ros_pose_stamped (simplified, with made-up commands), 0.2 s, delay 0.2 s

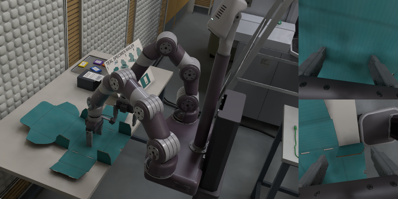R 343 -119 91, 1 0 -100, -100 0 -1, 94. L 453 0 15, 0 0 -100, -1 100 0, 94. Base. Camera -132 1134 1125, 23 -80 -55, -93 -35 11
right_pose: {position: {x: 0.3432, y: -0.1188, z: 0.0909}, orientation: {x: -0.707, y: 0.707, z: -0.004, w: 0.004}}
right_gripper: {position: 0.0939}
left_pose: {position: {x: 0.4527, y: -0.0004, z: 0.0149}, orientation: {x: 0.005, y: -1.000, z: 0.000, w: 0.000}}
left_gripper: {position: 0.0937}
base: {forward: 0.0000, left: 0.0000, turn_left: 0.000}

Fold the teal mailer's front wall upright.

right_pose: {position: {x: 0.3408, y: -0.1186, z: 0.0298}, orientation: {x: -0.707, y: 0.707, z: 0.000, w: 0.001}}
left_pose: {position: {x: 0.4527, y: 0.0002, z: 0.0082}, orientation: {x: 0.006, y: -1.000, z: 0.001, w: 0.003}}
